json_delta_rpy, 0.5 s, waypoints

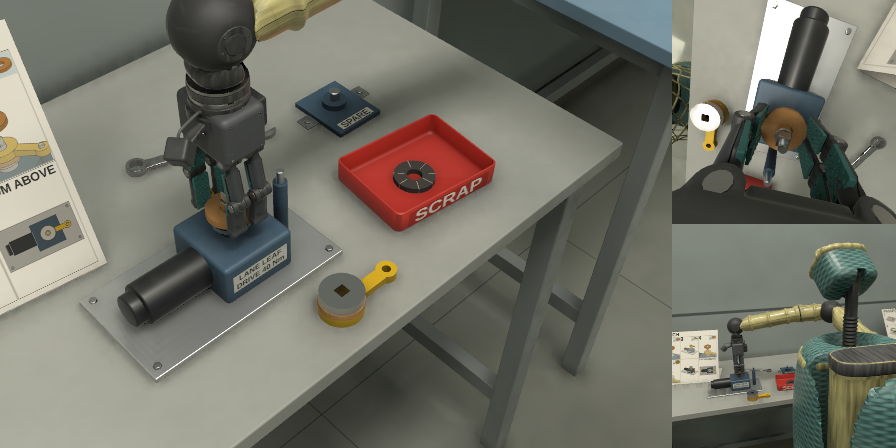R 647 319 109, -1 0 -100, 100 3 -1, 51. Camera 38 731 818, 51 -48 -71, -67 -74 2

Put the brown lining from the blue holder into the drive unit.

{"arm": {"position": {"x": 0.0, "y": 0.3, "z": -6.3}, "rotation": {"roll": 0.0, "pitch": -0.7, "yaw": 0.0}, "grip": 0.37}}
